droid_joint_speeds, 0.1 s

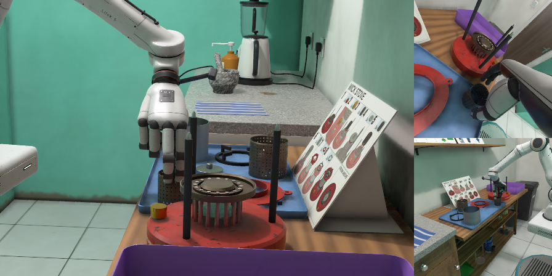R joints -7 20 105 -63 70 89, 624 -66 93, 0 0 -100, 22 -98 0, 90, tips 21 12 177, 34 123 178, 9 123 178, -14 57 93, -30 56 83. Torso joints 446. Camera 901 -1369 492, -15 96 -24, 99 16 3

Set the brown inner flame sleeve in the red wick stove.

[0.00, 0.05, 0.03, -0.01, -0.07, 0.09, 0.37, 0.001, 0.012, 0.001, 0.000, -0.012, -0.005, 0.000, 0.000, 0.000, 0.000, 0.000, 0.000, 0.000, 0.000, 0.000, 0.000]
